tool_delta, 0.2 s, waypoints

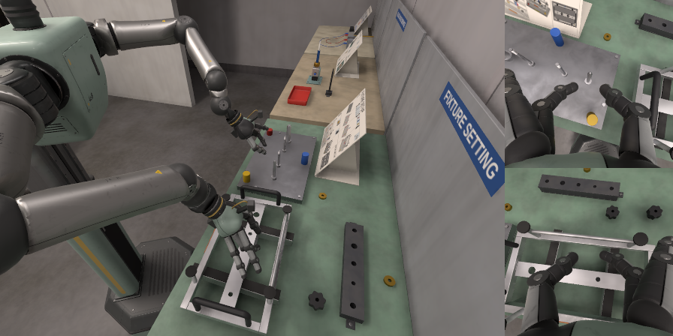R -2 590 383, 64 77 -6, -8 -1 -100, 32, tips 0 -26 145, 23 100 131, 0 24 146, -23 101 130. L 31 579 791, 65 76 -6, -8 -1 -100, 33, tips 0 26 145, 23 -103 129, 0 -24 147, -23 -101 131. Base. Camera 772, -1 66 75, 100 2 0

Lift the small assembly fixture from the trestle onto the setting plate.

R500500499500500500499t500500500i500503497m500500500r500501499 L500500499500500500499t500500500i500500500m500500500r500497497 B472490443
